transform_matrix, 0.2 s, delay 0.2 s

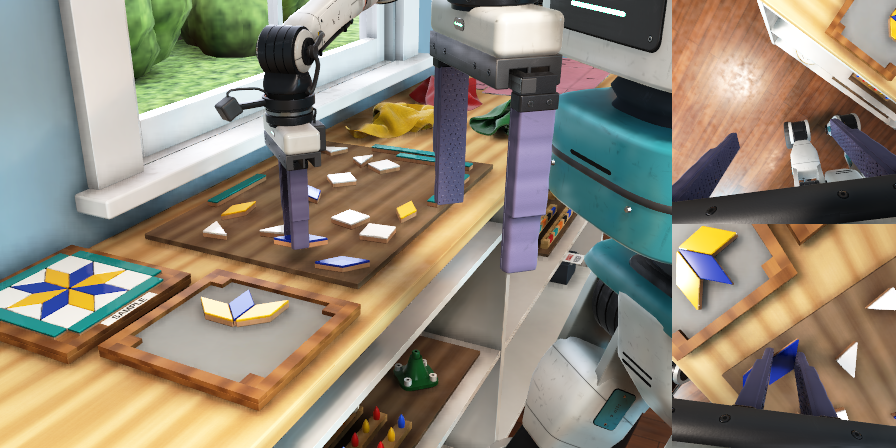R 414 -280 53, -1 0 -100, 8 -100 0, 30. L 340 180 252, 0 0 -100, 0 -100 0, 128. Base. Camera 571 701 485, -20 -90 -39, -97 22 -2
right matrix: 0.997 0.079 -0.009 0.414 0.079 -0.997 -0.001 -0.280 -0.009 0.000 -1.000 0.053; gripper: 0.030
left matrix: 1.000 0.000 0.000 0.340 0.000 -1.000 0.001 0.180 0.000 -0.001 -1.000 0.252; gripper: 0.128
base: 0.000 0.000 0.000

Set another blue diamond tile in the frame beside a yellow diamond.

right matrix: 0.998 0.063 0.000 0.483 0.063 -0.998 0.000 -0.211 0.000 0.000 -1.000 0.054; gripper: 0.024
left matrix: 1.000 0.000 0.000 0.340 0.000 -1.000 0.000 0.180 0.000 0.000 -1.000 0.252
